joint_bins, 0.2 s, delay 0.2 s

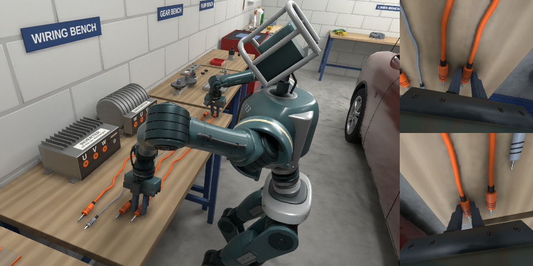R joints 104 82 -116 114 -106 87 -56, 369 -449 16, -1 -26 -97, 100 -1 -1, 19. L joints -45 134 20 122 92 -60 148, 374 338 16, 0 26 -96, -100 0 0, 22. Torso joints 378. Base. Camera 3 875 685, 28 -82 -50, -93 -35 6

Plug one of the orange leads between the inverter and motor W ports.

129 128 129 129 129 130 126 0 130 128 128 129 129 127 127 1 128 128 128 128
